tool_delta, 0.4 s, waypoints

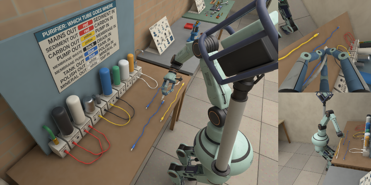R 185 820 878, -36 61 -71, -92 -38 14, 3, tips 0 -7 147, 10 5 148, -9 3 146. Base. Camera 1766, 0 68 73, 100 0 0

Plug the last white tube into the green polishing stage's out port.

R592606359515454489497t500503499i485494492m517498491 B500500500
